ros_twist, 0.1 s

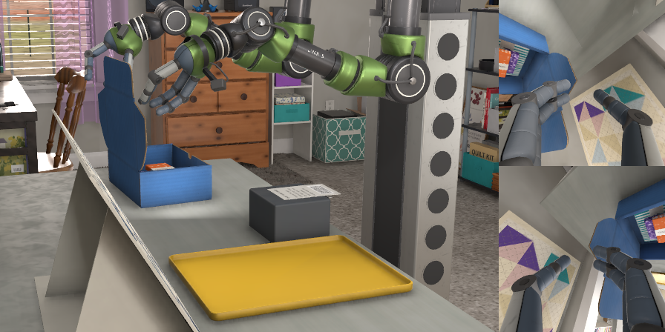R 620 -191 228, 61 31 -72, -74 56 -38, 33, tips 0 -26 145, 12 25 146, -12 24 146. L 604 169 228, 65 -27 -71, 69 61 40, 34, tips 0 26 145, 12 -25 147, -12 -25 147. Base. Camera 1028 1551 454, -40 -88 -24, -91 41 1

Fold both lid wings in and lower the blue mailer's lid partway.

right_twist: {linear: {x: -0.008, y: 0.076, z: -0.098}, angular: {x: 0.01, y: -0.08, z: 0.00}}
right_gripper: {position: 0.030}
right_thumb: {thumb_x: 0.000, thumb_y: 0.027, thumb_z: 0.001}
right_index: {index_x: 0.000, index_y: -0.038, index_z: 0.000}
right_middle: {middle_x: 0.000, middle_y: -0.027, middle_z: -0.001}
left_twist: {linear: {x: 0.011, y: -0.074, z: -0.097}, angular: {x: 0.03, y: -0.07, z: -0.10}}
left_gripper: {position: 0.030}
left_thumb: {thumb_x: 0.000, thumb_y: -0.031, thumb_z: 0.000}
left_index: {index_x: 0.000, index_y: 0.040, index_z: -0.003}
left_middle: {middle_x: 0.000, middle_y: 0.040, middle_z: -0.003}
cmd_vel: {linear: {x: 0.000, y: 0.000}, angular: {z: 0.00}}
